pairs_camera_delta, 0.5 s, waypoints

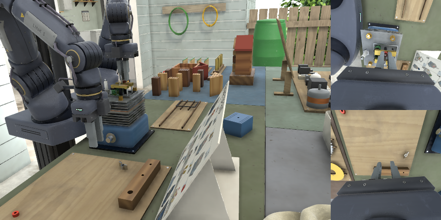R -186 80 724, 5 94 34, 23 -34 91, 25. L -153 -123 998, 5 94 34, 95 7 -32, 9. Base. Camera 462, -5 -94 -34

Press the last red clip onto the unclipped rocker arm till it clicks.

R: position x=-43 y=+23 z=-14 rotation rx=+1.2 ry=+19.1 rz=+6.9 | L: position x=+74 y=-19 z=+51 rotation rx=-1.0 ry=-17.7 rz=-6.5 grip=+26
